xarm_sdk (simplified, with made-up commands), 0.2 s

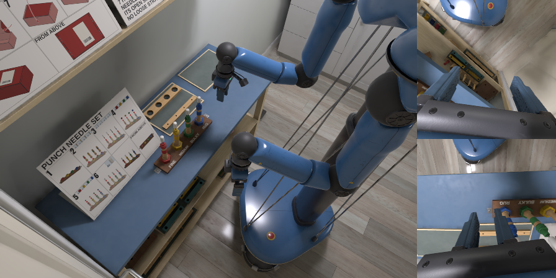R 393 -220 186, 0 0 -100, 43 90 0, 30. L 353 161 183, 0 0 -100, 0 100 0, 94. Base. Camera 472 628 1143, -2 -55 -84, -100 -1 3
right.set_servo_cartesian([392.8, -220.2, 185.9, 179.9, 0.1, 154.4])
right.set_gripper_position(271)
left.set_servo_cartesian([352.8, 161.0, 183.1, -180.0, 0.0, 180.0])
left.set_gripper_position(850)
base.move(0.0, 0.0, 0.0)

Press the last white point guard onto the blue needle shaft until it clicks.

right.set_servo_cartesian([391.2, -223.6, 185.8, 180.2, -0.1, 154.4])
left.set_servo_cartesian([353.3, 161.2, 182.9, -180.0, 0.0, 180.0])
base.move(0.0, -0.1, 0.0)
